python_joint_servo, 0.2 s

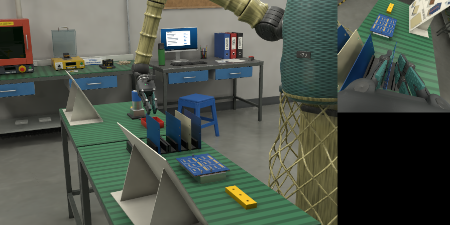R joints 137 42 -36 107 -126 54 18, 522 -573 1001, 33 64 -70, 88 -47 -1, 17. Torso joints 819. Base. Camera 1854 771 1468, -71 -66 -25, -68 74 -2
arm.servo_j([2.383, 0.733, -0.622, 1.867, -2.207, 0.945, 0.310])
arm.gripper.move(0.017)
torso.move(0.819)
base.move(0.000, 0.000, 0.000)

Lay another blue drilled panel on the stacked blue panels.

arm.servo_j([2.368, 0.733, -0.607, 1.864, -2.205, 0.933, 0.302])
